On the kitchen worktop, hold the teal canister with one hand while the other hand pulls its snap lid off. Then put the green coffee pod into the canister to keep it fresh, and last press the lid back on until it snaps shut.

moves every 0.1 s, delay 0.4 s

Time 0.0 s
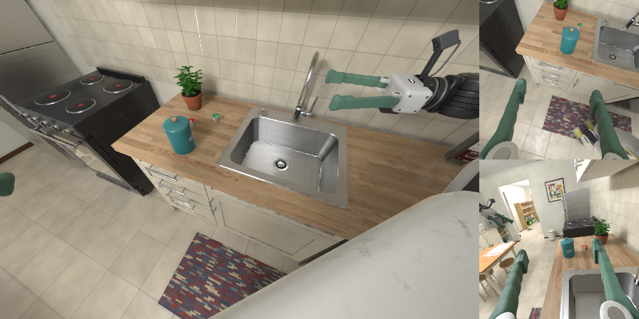C550 R555545346404507527527502596124e651588272 L399551288516573566597502475124e357491167

hold
R495504503500500499500 L494501504502501499500
R487510508500500498500 L485503510506501498500
R481513511499500498500 L480507512508502497500
R480513510499500498500 L482510510508502497500e485544493
R481512508500500498500 L484511507508501497500e488547493
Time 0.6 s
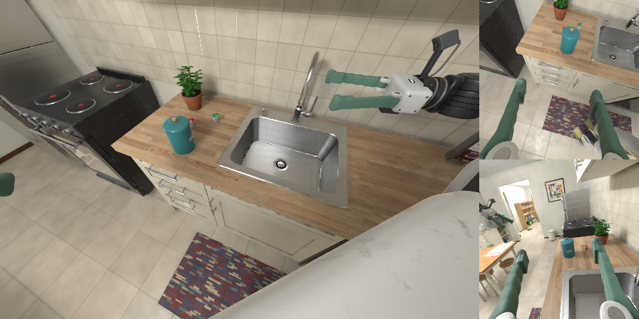C550 R554545347404507527527502596124e650588272 L398551288516572567597502475124e356493167

R483512506500500498500 L487510505507501498500e485560496
R484512506499500498500 L489510505507502498500
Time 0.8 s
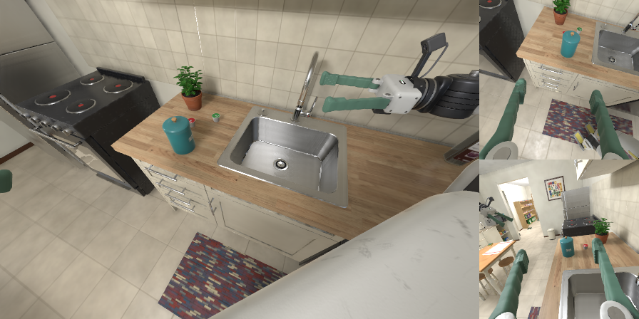C550 R550548349404509527527502596124e651587274 L394552291519568571596501473124e352502166

R484510505499500498500 L491511505506502498500
R485509504500500498500 L493511505505501498500
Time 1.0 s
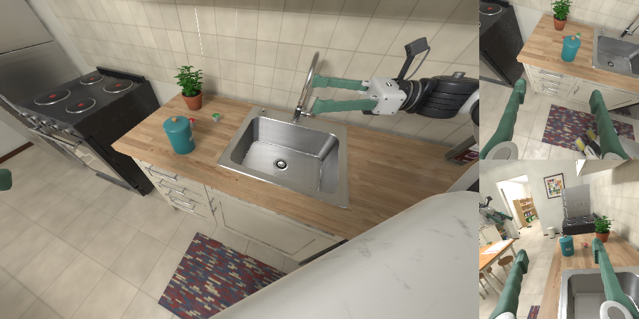C550 R546551351404511527527502596124e651586276 L391554292521563574596500472124e350512164

R487508503500500498500 L495511504504501499500
R489508503 L497510502504501499500
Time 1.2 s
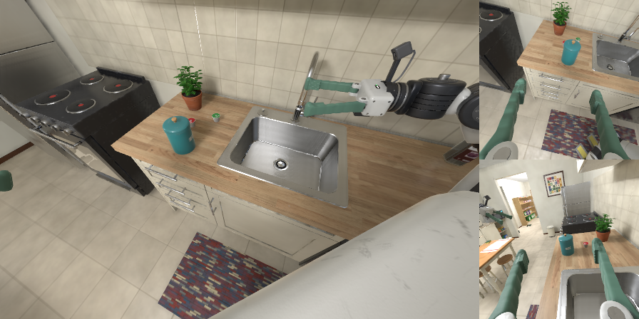C550 R542553352404512526527502596124e650585279 L388556294523559577596500471124e346528165

R489508503500500499500 L497509502505500499500
R488508503500500499500 L495510502505500498500e509535499
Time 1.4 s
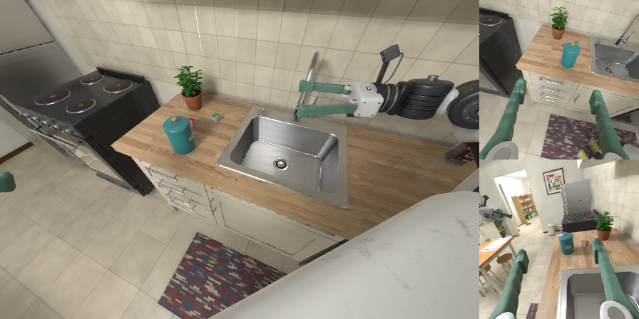C550 R539555353404514526527501596124e651584280 L387558295526555579595500469124e346544169

R482511505499500498500 L497515506506501497493
R472518509499500496500 L503525513510503496500
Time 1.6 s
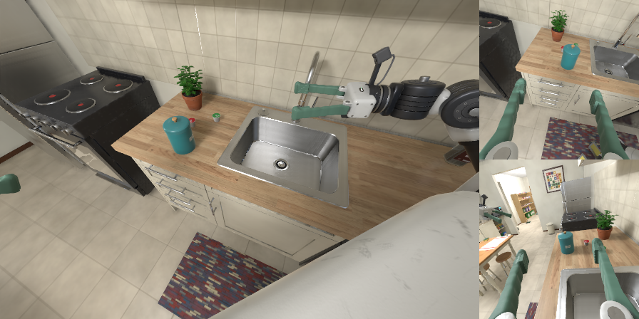C550 R537557353405515526526501596124e650583282 L386561295527552581595500468124e346554170

R464523512499500495500 L510532522512504496484
R461526514499500495500e482500532 L520529531510503497500
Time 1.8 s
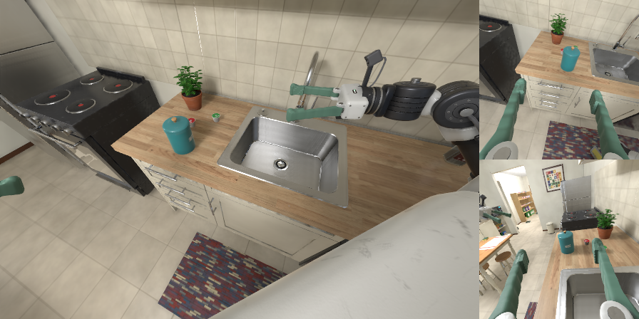C550 R534559354405516526526501596124e650583284 L385563296528549583595500468124e348562171

R460527515499500496500e474509533 L529522537506502498485
R460527515499500496500e468515533 L537514538e505522542
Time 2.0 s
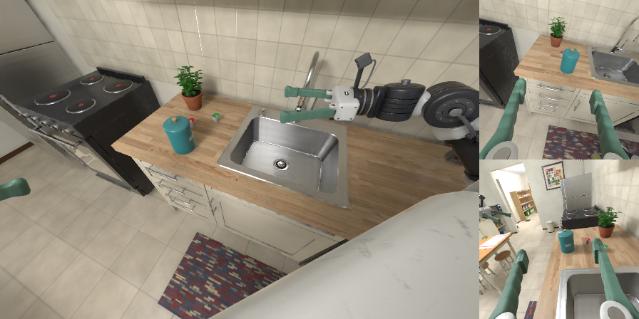C550 R528562356405518525526501597124e649581288 L385567298531542585594500466123e352573171

R461528515499500495500e464516531 L540508537499501501488e502515552
R462525515499500495500e462515528 L540502534497500502500e503510560
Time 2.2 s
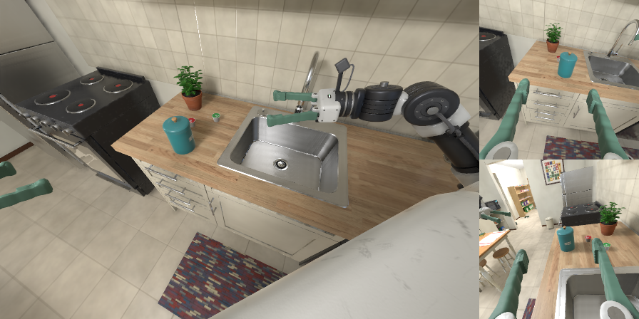C550 R520568359406522525526501597124e646581295 L389574305534535587593500463108e357584174

R462525514499500495500 L539501532495500502489e505506564
R461526513499499495500 L541500529494500502500e505500566
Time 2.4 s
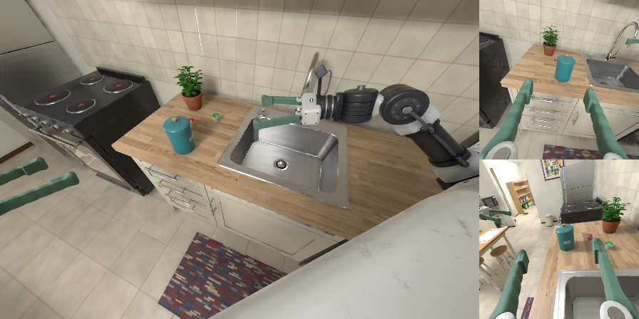C550 R511573362406525525526501597124e639584302 L397578313536533587593500462098e358589182

R460527514499499495500 L544498526494500502489e506493567
R459528515499500494500 L544499526494499503500e510489568
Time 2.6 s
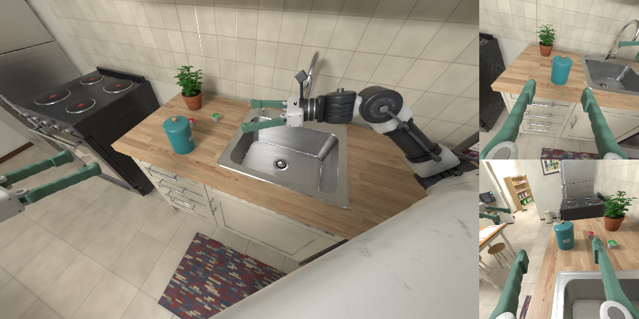C550 R503579365407528524525501597124e631587308 L405579320535535587593500462089e359592194

R458528516499500494500 L543499527494499503489e508478564
R457528516499500495500 L540500531493500502500e503465558
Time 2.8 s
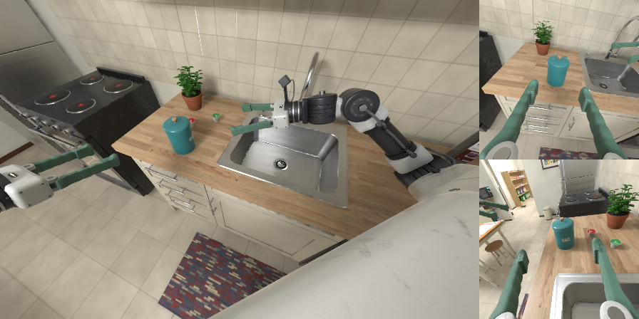C550 R495584368408532523525501597124e623590313 L414579327535539585592500462080e361592208

R457528515499500495500 L537501534493500502489e503457555
R459527514499500495500 L535502535494500503500e509460552
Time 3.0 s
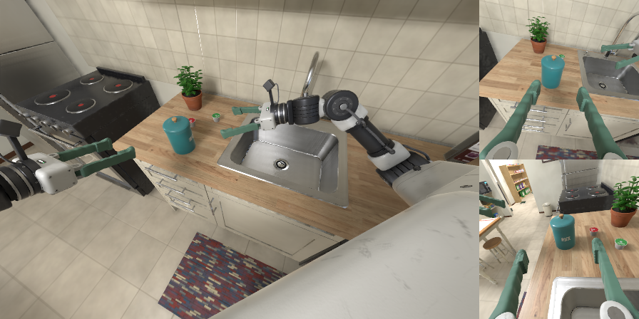C550 R486590371409535522524500597124e614592318 L424579332534543584593500462070e363590223

R461526514499500495500 L534502534494500503494e515464548
R467522512499501495500 L528502529495500502500e518475539
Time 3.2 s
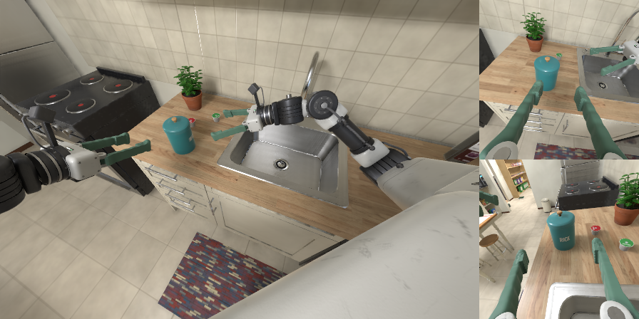C550 R477596375410539522523500597124e604594321 L432579339533548581593500463061e364583235

R476516509 L520500521496500501500
R486509504500500498500 L511501511
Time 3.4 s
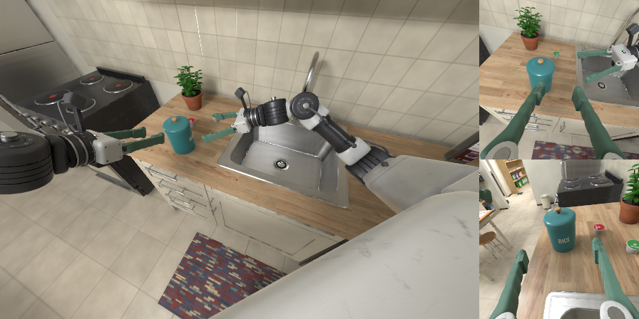C550 R468602378412542521523500597124e596595324 L440579346532552579593500463052e366575247

R494502501500500499500 L505499504
L501500500
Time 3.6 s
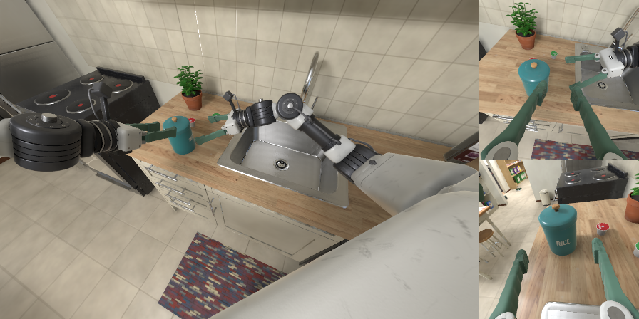C550 R461607380413545520523500597124e588594326 L446580353530556577593501463048e369569255

R500500499
hold
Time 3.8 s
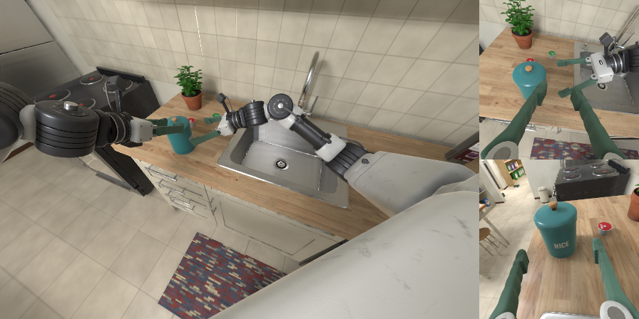C550 R458609381414547520523500597124e584594327 L449580356530558576593500463048e372567259

R493504502
R482510505
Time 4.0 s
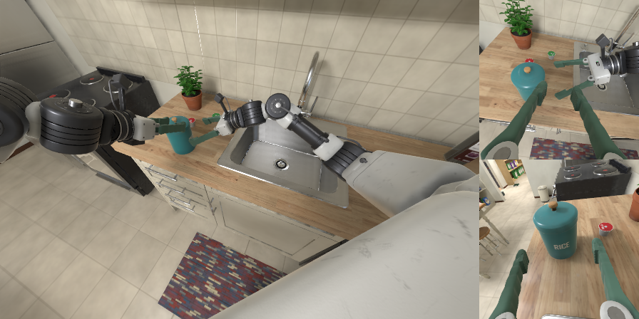C550 R457609382414547520523500597124e584594328 L450580356530557576593500463048e373567260

R472515507
R466519509
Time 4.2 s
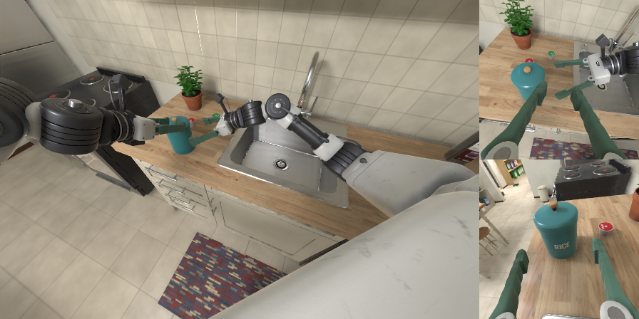C550 R457609382414547521523500597124e584594327 L450580356530557576593500463048e372567260

R463521509
R462521509
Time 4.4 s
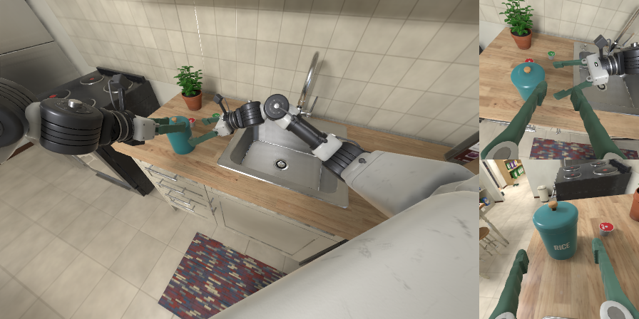C550 R454611383414547520523500597124e580594328 L449580356530557576593500463048e372567260

R467519508
R474514507
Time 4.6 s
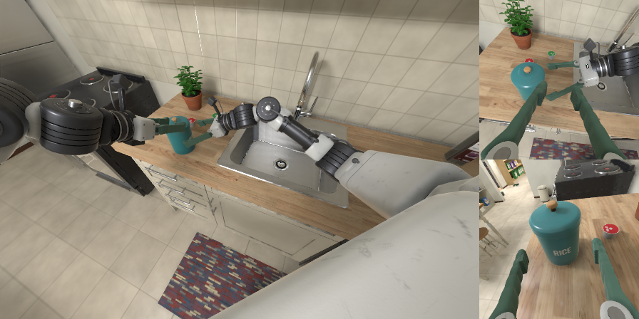C550 R447615384414547520523500597124e574594328 L450580356530557576593500463048e373567260

R485509504
hold
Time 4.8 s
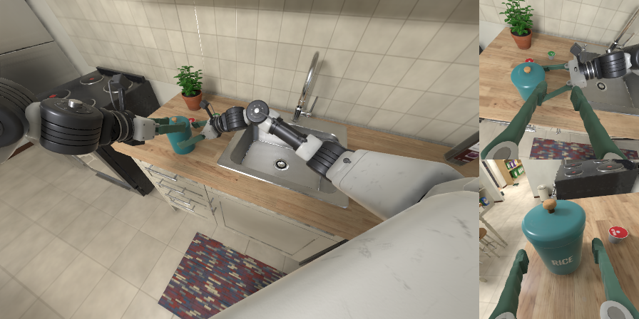C550 R439620386414547520523500597124e566594329 L450580356530557576593500463048e372567260

R500501500
R501500500500500500460
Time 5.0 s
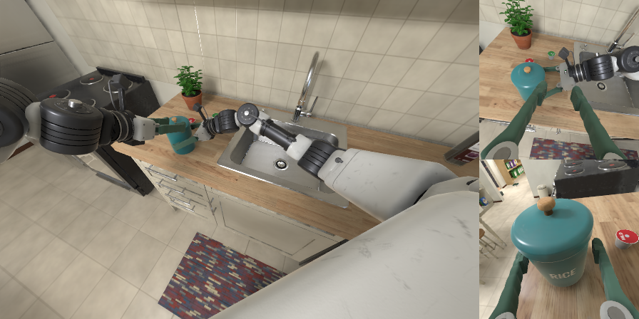C550 R433623388414547520523500597124e560592329 L450580356530557576593500463048e373567260

R500500500500500500460
R500500500500500500460
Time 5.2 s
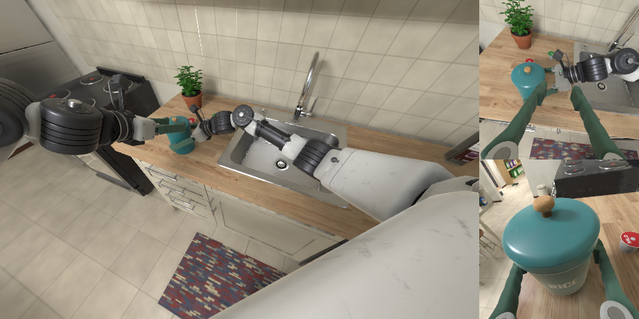C550 R431624388414547520523500597124e559592329 L450580356530557576593500463048e373567260

R500501500500500500460
R500500500500500500490
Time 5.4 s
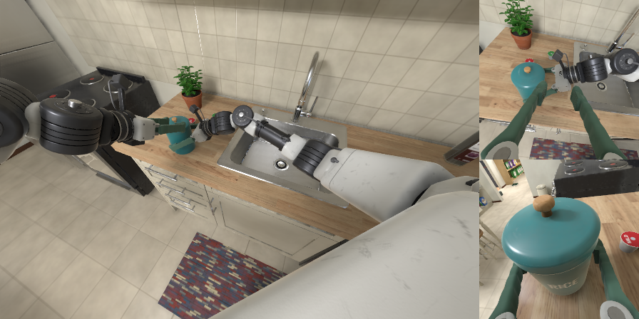C550 R431624388414547520523500597124e559592329 L449580356530557576593500463048e372567260

R501500500500500500490
R500500500500500500490
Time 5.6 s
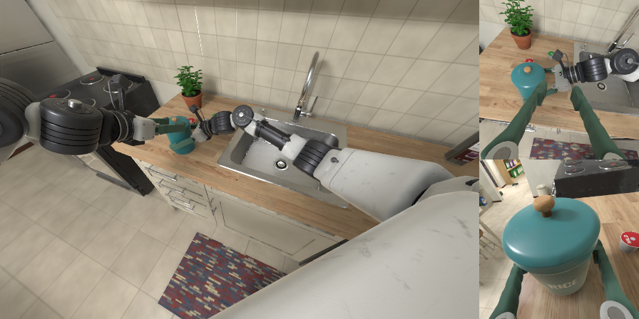C550 R431624388414547520523500597112e559592329 L450580356530557576593500463048e372567260

hold
R500500500
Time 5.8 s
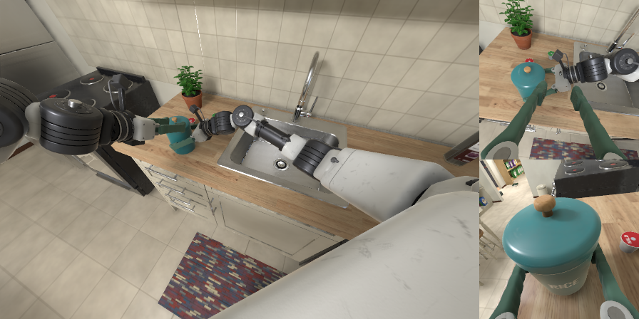C550 R431624388414547520523500597111e559592329 L450580356530557576593500463048e372567260

hold
hold
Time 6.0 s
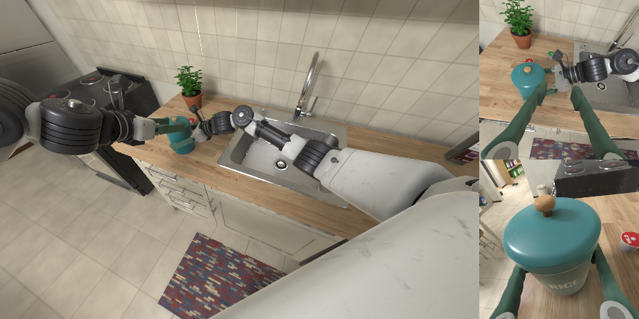C550 R431624388414547520523500597111e559592329 L450580356530557576593500463048e372567260

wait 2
R501493500
R503486499
R510482496
R519485491e519507497
R526492488e526511494
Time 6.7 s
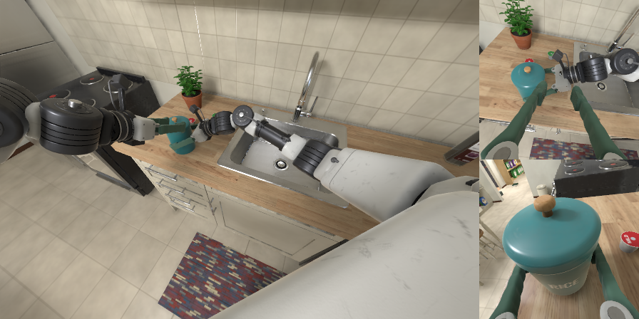C550 R432623388414547520523500597111e559592329 L450580356530557576593500463048e373567260

R529497487
R530499487
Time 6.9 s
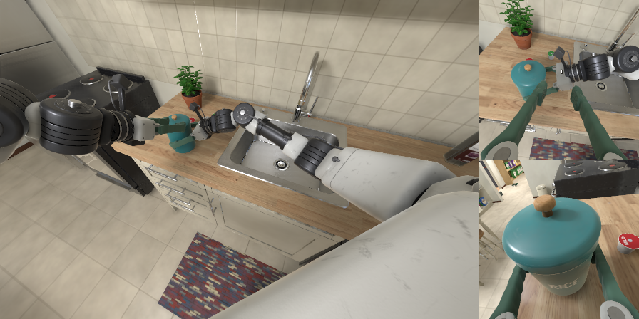C550 R434620387414547521523500597111e562592329 L450580356530557576593500463048e373567259

R530500486 L500501501
R527502487 L502505506
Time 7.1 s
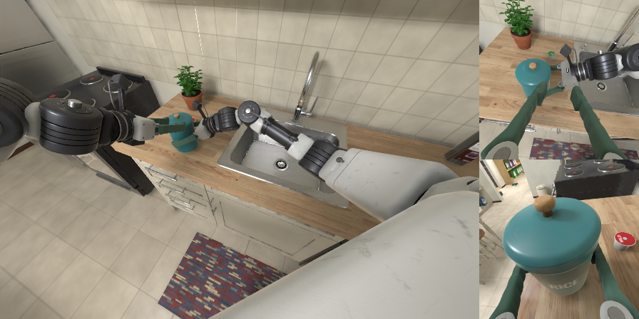C550 R439618385414547521524500597111e567594328 L449580356530557576593500463048e372567260

R522506490 L505509511
R512511494 L507513516
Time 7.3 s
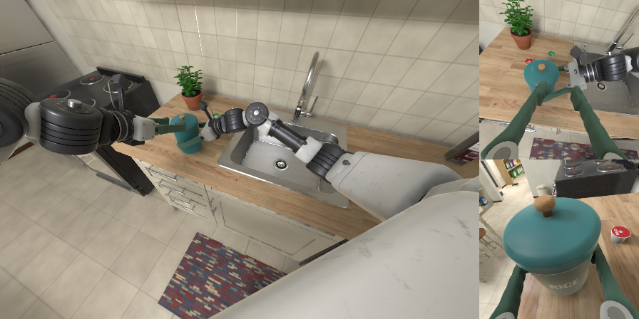C550 R445618382414547521523500597111e573596327 L450580356530557576593500463048e372567259

R504513498 L506514518
R500511500 L505513516
